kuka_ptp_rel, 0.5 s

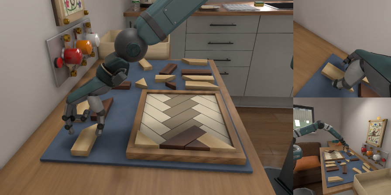R joints 5 58 70 12 23, 801 -35 46, 11 22 -97, 92 -39 2, 35, tips 15 12 124, 15 81 125, 6 43 75. Torso joints 578. Base. Camera 773 446 382, -24 -85 -48, -96 28 -2

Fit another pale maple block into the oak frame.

PTP_REL {A1 -0.06, A2 1.48, A3 -0.07, A4 -1.84, A5 -0.07}
GRIP(24.0)
SET_thumb({thumb_x 0.0, thumb_y 7.9, thumb_z 0.1})
SET_index({index_x 0.0, index_y -8.7, index_z 0.0})
